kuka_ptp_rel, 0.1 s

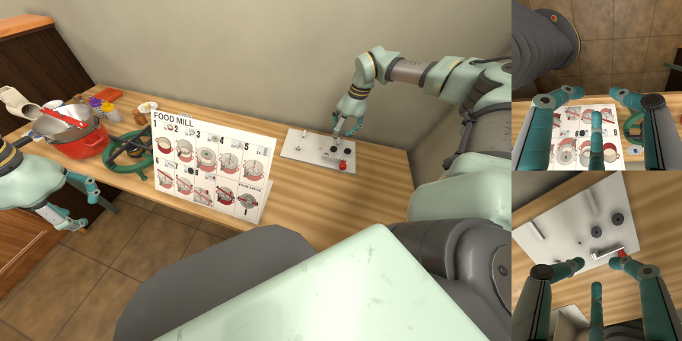R joints 110 70 -123 80 -108 93 -15, 461 -551 145, 0 1 -100, -99 11 1, 42, tips 0 -29 147, 25 14 147, -25 14 147. L joints 89 52 -70 123 -131 135 95, 400 242 250, 0 0 -100, 28 96 0, 43, tips 0 30 146, 25 -15 146, -26 -15 147. Torso joints 416. Base. Head -24 52. Camera 94 -32 604, 56 -25 -79, -41 -91 0

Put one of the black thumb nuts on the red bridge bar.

R: PTP_REL {A1 -2.57, A2 -0.05, A3 0.34, A4 -3.06, A5 1.50, A6 -2.04, A7 -0.71}
R: GRIP(43.1)
L: GRIP(43.2)
